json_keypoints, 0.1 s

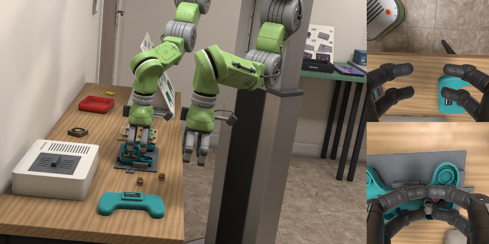R 430 57 836, 2 -2 -100, 60 80 -1, 0, tips 18 -8 130, 18 5 130, -18 12 131, -18 -11 132. L 428 307 904, 5 -4 -100, 58 81 -1, 38, tips 18 27 131, 18 -27 130, -18 -27 130, -18 27 130. Base. Camera 1200 1224 1380, -59 -75 -30, -80 59 11
{"right": {"points": [428.1, 59.4, 956.0, 424.0, 49.2, 836.1, 436.1, 65.1, 836.0], "thumb": [18.4, -7.6, 130.3], "index": [18.4, 5.3, 130.4], "middle": [-18.4, 12.3, 131.2], "ring": [-18.4, -11.4, 131.5]}, "left": {"points": [421.6, 311.9, 1024.0, 444.4, 330.1, 904.1, 411.0, 283.3, 904.4], "thumb": [18.4, 26.9, 130.7], "index": [18.4, -26.7, 130.4], "middle": [-18.4, -26.7, 130.4], "ring": [-18.4, 26.7, 130.4]}, "base": [0.0, 0.0, 0.000]}

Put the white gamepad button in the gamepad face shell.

{"right": {"points": [428.0, 59.9, 955.4, 424.0, 50.0, 835.5, 436.0, 65.9, 835.4], "thumb": [18.4, -5.5, 129.4], "index": [18.4, 3.3, 129.3], "middle": [-18.4, 7.9, 129.4], "ring": [-18.4, -6.8, 129.3]}, "left": {"points": [421.6, 311.6, 1024.6, 444.5, 330.1, 904.7, 410.9, 283.1, 905.0], "thumb": [18.4, 26.7, 130.6], "index": [18.4, -26.9, 130.5], "middle": [-18.4, -26.9, 130.5], "ring": [-18.4, 26.9, 130.5]}, "base": [0.1, 0.0, 0.000]}
